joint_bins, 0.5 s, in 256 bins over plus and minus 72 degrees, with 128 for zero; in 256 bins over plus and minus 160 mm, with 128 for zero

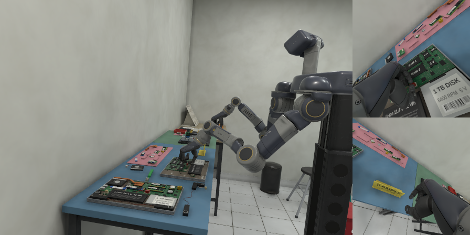R joints 82 47 -52 109 45 -93 6, 432 -429 153, 0 1 -100, 98 -20 0, 9, tips 15 29 124, 15 64 125, 7 43 74, -10 40 66, -22 39 59. L joints -2 45 -51 72 5 -78 52, 571 -29 18, 0 0 -100, -100 -2 0, 0, tips 17 -34 107, 19 -52 106, 7 -44 67, -10 -41 59, -22 -40 54. Torso joints 603. Base. Camera 431 1204 404, 17 -98 -11, -98 -18 7

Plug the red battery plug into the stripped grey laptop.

128 128 128 128 128 128 128 26 128 128 128 128 128 128 128 128 128 128 128 128 128 128 128 128 128 128 128 128 128 128 11 127 131 130 127 121 129 128 128 133 128 129 131 128 129 131 128 128 128 128
